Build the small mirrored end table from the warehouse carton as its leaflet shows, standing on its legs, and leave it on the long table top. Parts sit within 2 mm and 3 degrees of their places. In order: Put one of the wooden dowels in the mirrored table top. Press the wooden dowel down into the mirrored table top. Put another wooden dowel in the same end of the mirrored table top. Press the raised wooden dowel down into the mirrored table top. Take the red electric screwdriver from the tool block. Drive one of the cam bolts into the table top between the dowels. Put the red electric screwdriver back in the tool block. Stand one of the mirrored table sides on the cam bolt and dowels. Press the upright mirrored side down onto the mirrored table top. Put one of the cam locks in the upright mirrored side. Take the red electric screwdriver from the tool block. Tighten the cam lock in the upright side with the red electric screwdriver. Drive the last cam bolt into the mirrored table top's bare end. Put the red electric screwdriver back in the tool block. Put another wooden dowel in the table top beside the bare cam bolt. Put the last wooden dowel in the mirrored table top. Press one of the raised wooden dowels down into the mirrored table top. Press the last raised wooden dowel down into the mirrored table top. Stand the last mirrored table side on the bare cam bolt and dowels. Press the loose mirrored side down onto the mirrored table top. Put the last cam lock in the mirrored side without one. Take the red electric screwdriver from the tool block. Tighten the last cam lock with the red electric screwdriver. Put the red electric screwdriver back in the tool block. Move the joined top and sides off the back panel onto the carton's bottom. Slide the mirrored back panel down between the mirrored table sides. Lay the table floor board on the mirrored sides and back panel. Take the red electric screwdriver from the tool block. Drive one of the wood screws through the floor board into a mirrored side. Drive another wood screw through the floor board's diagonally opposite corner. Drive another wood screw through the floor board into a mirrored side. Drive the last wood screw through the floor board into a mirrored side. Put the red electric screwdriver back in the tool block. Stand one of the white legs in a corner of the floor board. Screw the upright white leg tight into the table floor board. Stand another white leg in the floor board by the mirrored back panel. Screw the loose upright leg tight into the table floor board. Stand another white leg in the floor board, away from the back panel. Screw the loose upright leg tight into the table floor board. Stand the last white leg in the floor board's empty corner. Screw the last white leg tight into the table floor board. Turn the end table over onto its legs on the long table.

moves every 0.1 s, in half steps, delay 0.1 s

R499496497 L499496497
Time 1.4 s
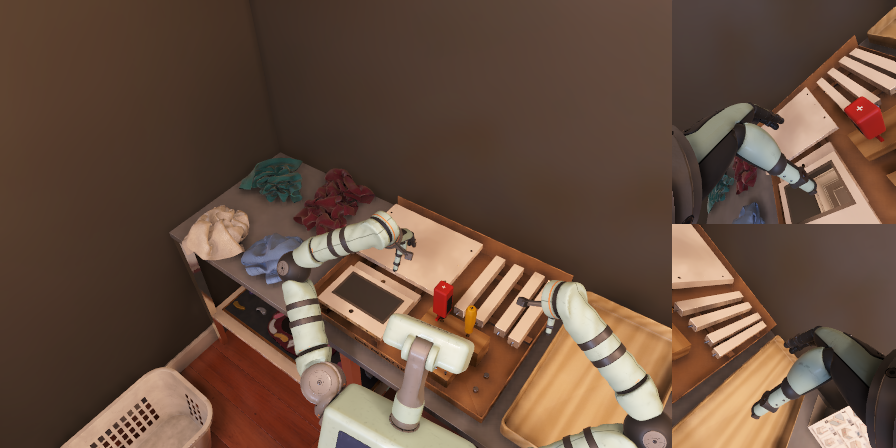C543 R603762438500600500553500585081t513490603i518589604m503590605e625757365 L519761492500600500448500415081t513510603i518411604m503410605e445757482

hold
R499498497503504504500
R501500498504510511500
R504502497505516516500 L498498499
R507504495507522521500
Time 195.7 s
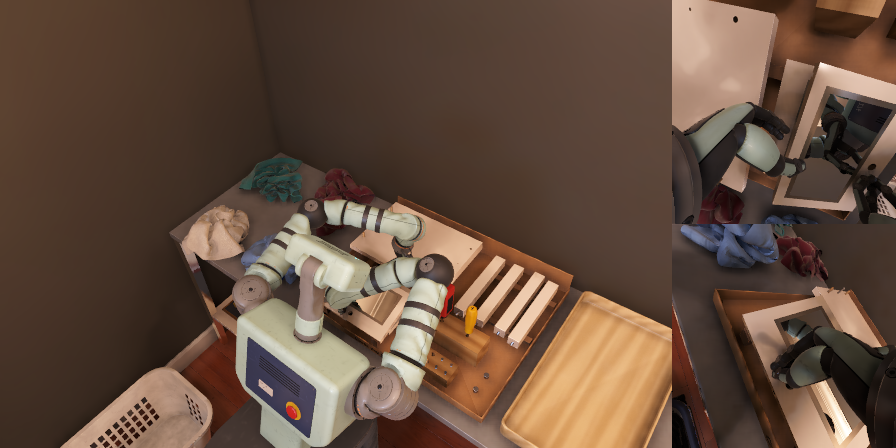C543 R472825498491599490520512597000t511535604i519541605m504541603e535745462 L506812520424561477448422464042t512488605i518434605m503433605e455759536

hold
L496502498499500502500
Rt501502499m499502501 L492508498496500503500
L487514498496500504500
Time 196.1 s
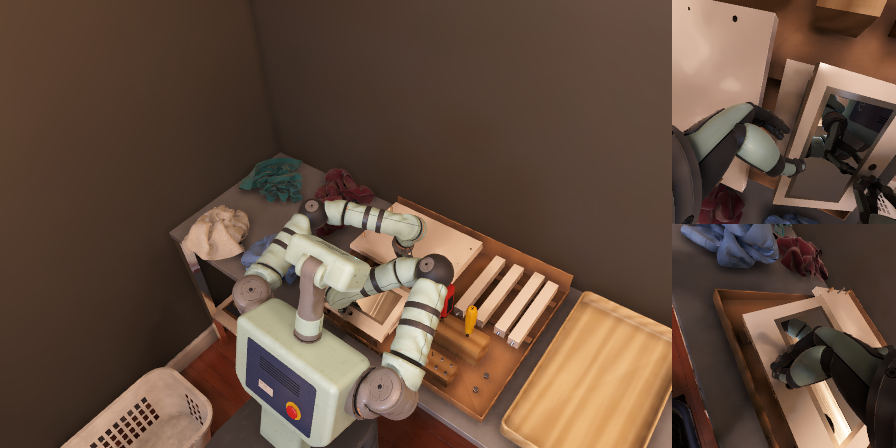C543 R472825498491599490520512597000t511535604i519541605m504541603e535745462 L506813520423560477449422464042t512488605i518434605m503433605e456759536

L484518496
Rt501503499 L480516495497500501500
L478514491
L479512492
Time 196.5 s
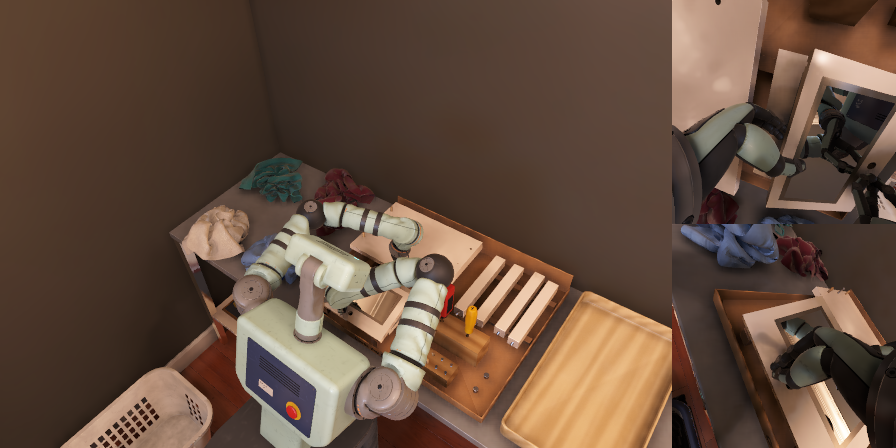C543 R471825498491599490520512597000t511535603i518541605m503541603e535745462 L502817519422558476451420466042t512488605i518434605m503433605e453762539

Rm500502502 L483510494e491516509
L489506495e496514504
Le499510502
hold
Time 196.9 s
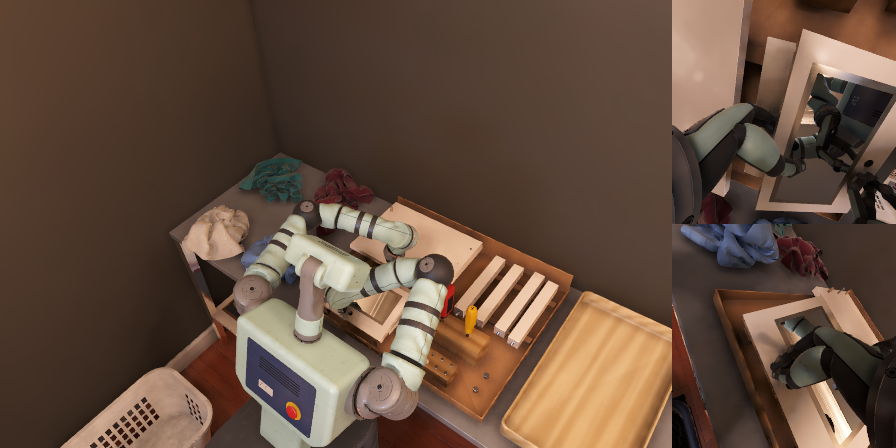C543 R472825498491599490520512597000t511535603i518541605m503540603e535745462 L499819518422558476451420466042t512488605i518434605m503433605e451763540

Rm500502501
hold
hold
Lt500499500m500501500
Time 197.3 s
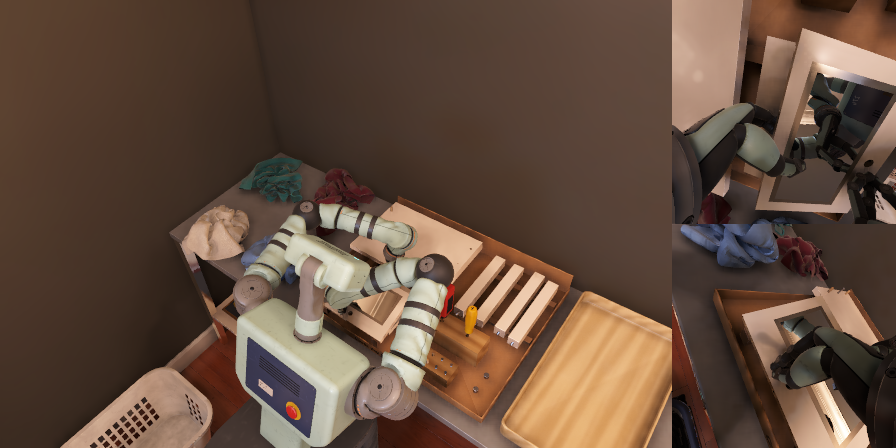C543 R472825498491599490520512597000t511535603i518541605m503540603e535745462 L499820518422558476451420466042t512488605i518434605m503433605e451764540

Lt500495500i500505500m500505500
hold
Lt500495500i500505500m500505500
Lt500495500i500505500m500505500
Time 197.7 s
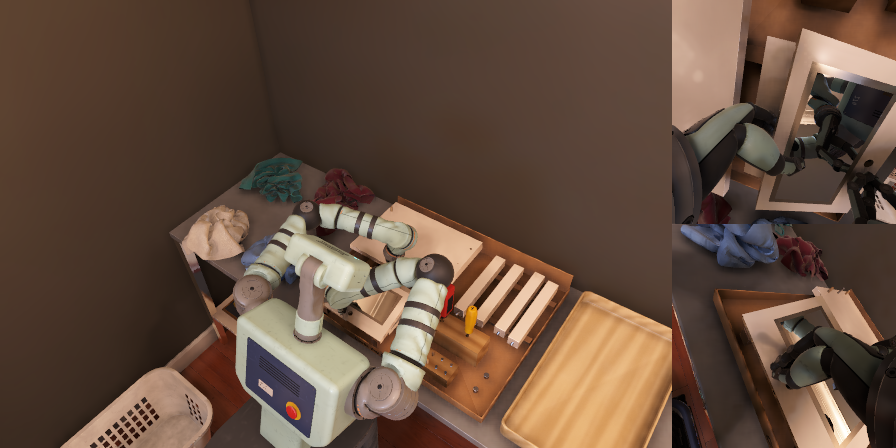C543 R472825498491599490520512597000t511535603i518541605m504540603e535745462 L499820518422558476451420466035t512485605i518437605m503437605e451764540

Lt500495500i500505500m500505500
Lt500495500i500505500m500505500
Lt500495500i500505500m500505500
Lt500495500i500505500m500505500
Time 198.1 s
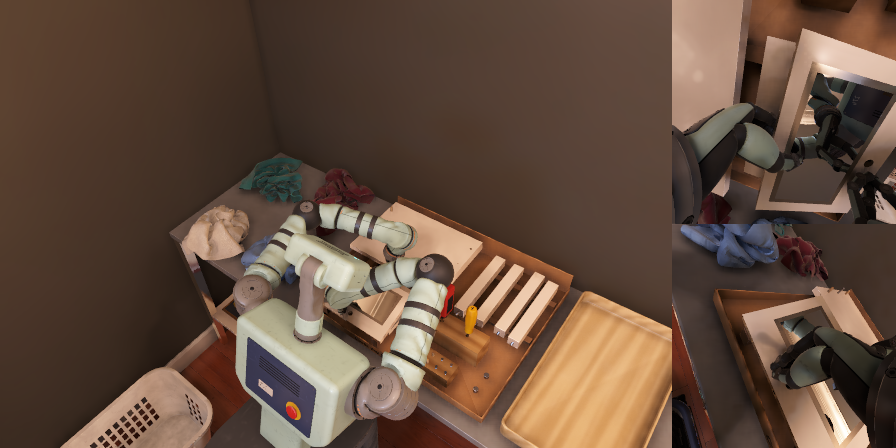C543 R472825498491599490520512597000t511535603i518541605m504540603e535745462 L499820518422558476451420466024t513479605i518443605m503443605e451764540

Lt500495500i500505500m500506500
Lt500495500i500505500m500506500
Lt500500499i500505500m500501500
Lt501492498i500504499m500502499
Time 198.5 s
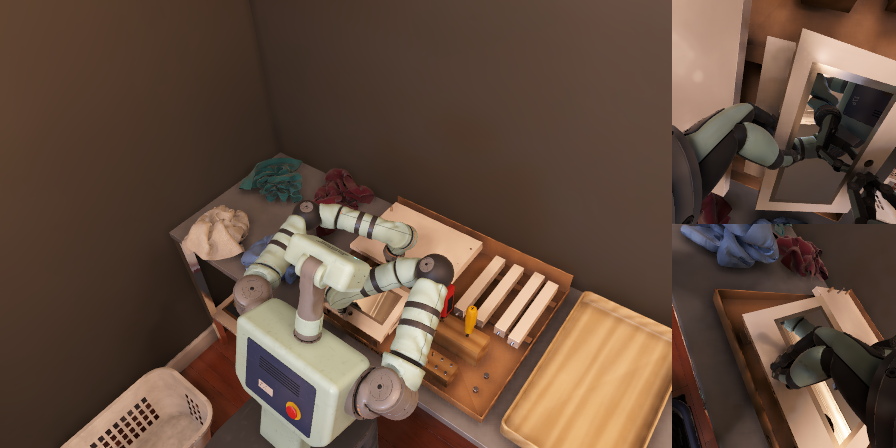C543 R472825498491599490520512597000t511535603i518541605m504540603e535745462 L499820518422558476451420466015t513475605i518448606m503448606e451764540

Lt502481494i499509496m500505497
Lt503472489i499514493m501508496
Lt503473488i499516493m501509495
Li499517493m501510495
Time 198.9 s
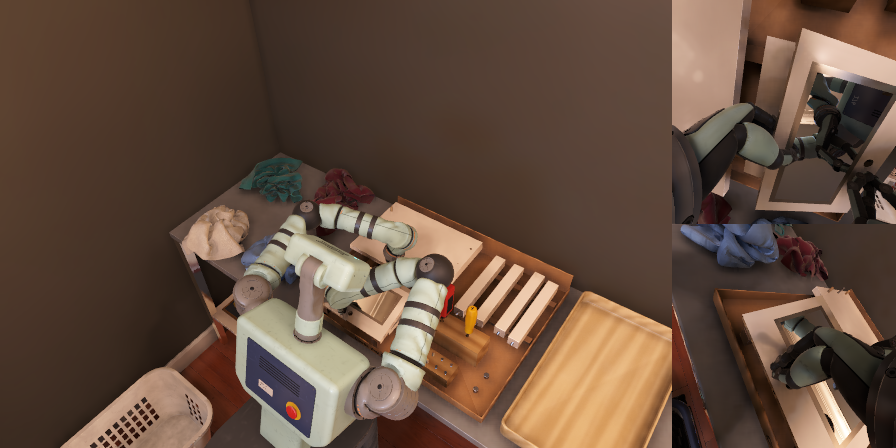C543 R472825498491599490520512597000t511535603i518541605m504540603e535745462 L499820518422558476451420466012t513473604i517449605m503448605e451764540

hold
Lt503475489
hold
hold
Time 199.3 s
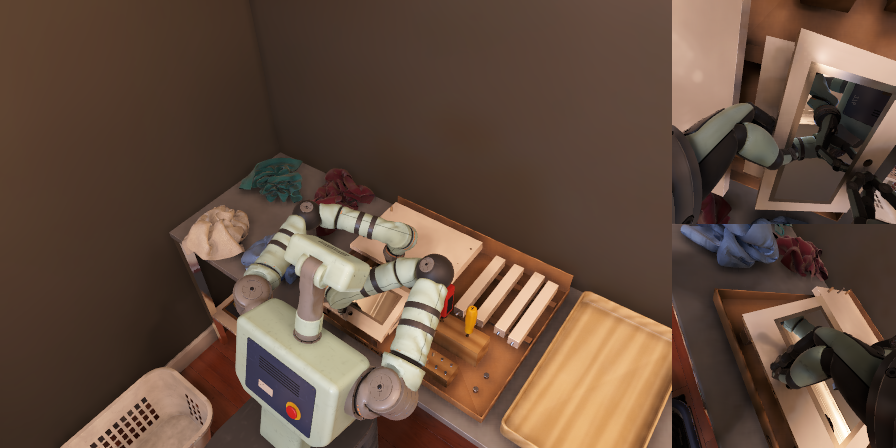C543 R472825498491599490520512597000t511535603i518541605m504540603e535745462 L499820518422558476451420466011t512472604i515449605m504448605e451764540

hold
hold
hold
hold
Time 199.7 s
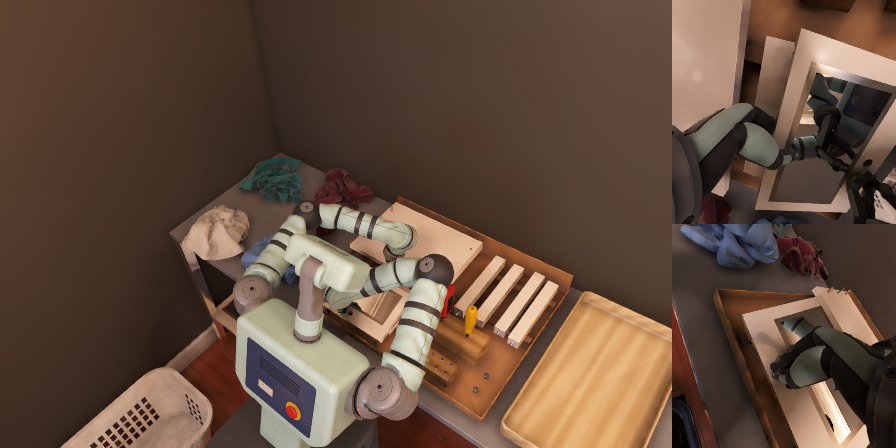C543 R472825498491599490520512597000t511535603i518541605m504540603e535745462 L499820518422558476451420466011t512473604i515449605m504448605e451764540

hold
hold
R498494495
R498482490
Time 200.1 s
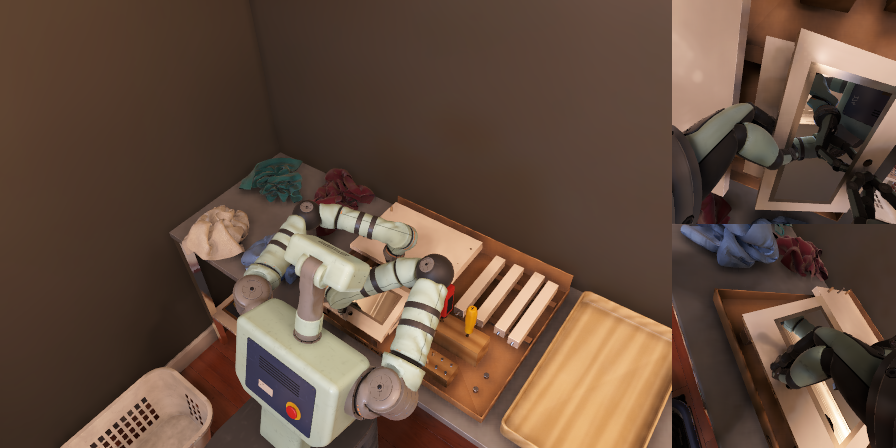C543 R472825498491599490520512597000t511535603i518541605m504540603e535745462 L499820518422558476451420466011t512473604i515449605m504448605e451764540

R504462484t501502499
R511446478501498498500t501502499
R529438474503494499500
R549434473503490499500
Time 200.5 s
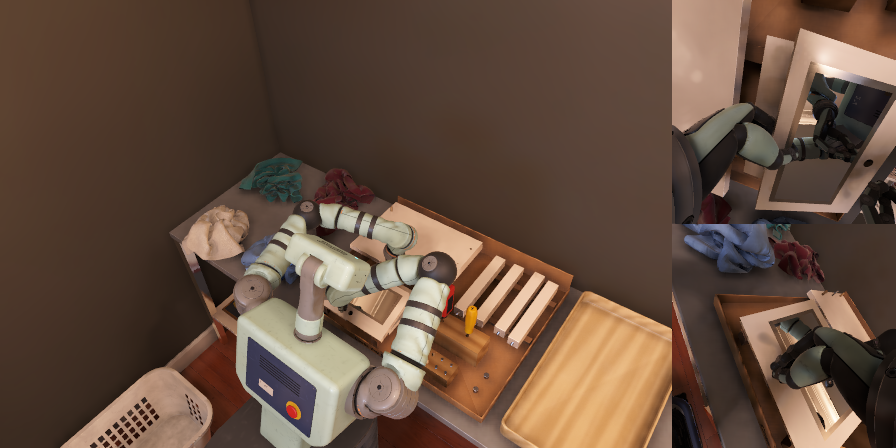C543 R473817494492599490519511597000t511535603i519541605m503543605e539737455 L499820518422558475451420466011t512472604i515449605m504448605e451764540

R565432472504488497500
R575430470504486497500 L501496498
R578430469504486497500 L500492496504500497500
R578432469504486497500 L498488495506500496500
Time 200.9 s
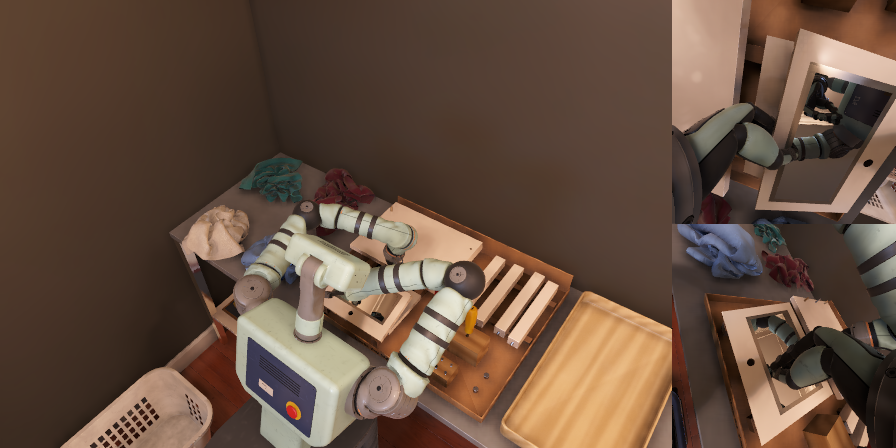C543 R486804489493599492511508599000t511535603i519541605m503543605e551733442 L499820518422558475451420466011t512472604i515449605m504448605e451764540

R577432471502486496500 L493480492511500492500
R579430472503486495500 L488472488516500486500t503475489i502518492
R577430471504486496500 L486464484521500481500
R577430471504486497500 L485458481523500480500
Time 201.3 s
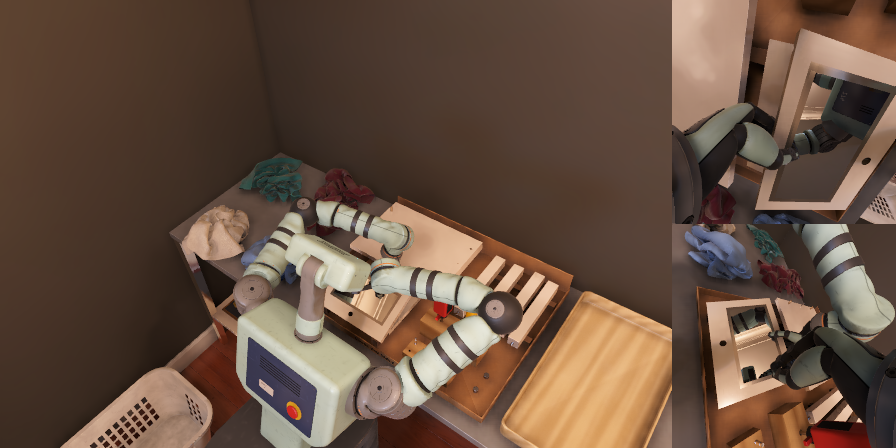C543 R506787482496600496499504600000t511535603i519541605m503543605e567734412 L498815516427566482445428459011t512472604i517449605m504448605e446758541

R577430471502486496500 L483456480523500480500i499517493m499511495
R577432471502486496500 L482454478523500480500
R573434474504488497500 L480452477526500479500
R568440476504488497500 L480448477526500479500m501509496
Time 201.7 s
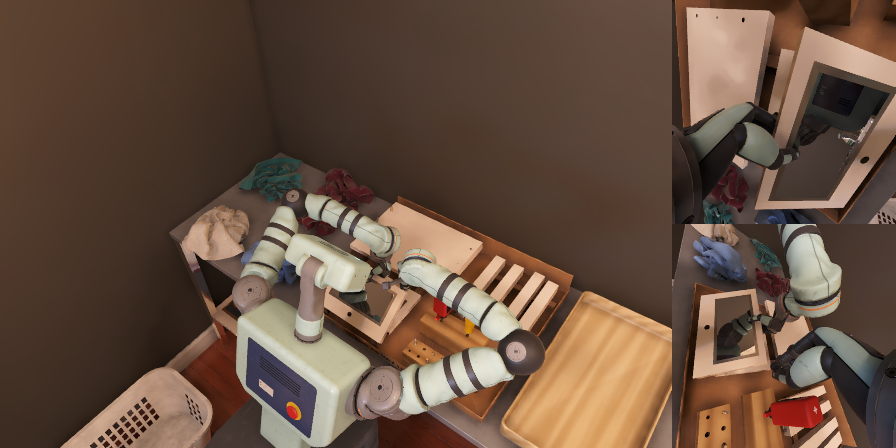C543 R521774477498600498490502599000t511535603i519541605m503543605e570738397 L495808513437577493436443448011t513472604i518449605m503449605e443750540

R552454481502490496500 L484440483527500478500
R533468487501494498500 L490434488527500478500e481454484
R514482494 L496430496525504477500
L502426501525506477500
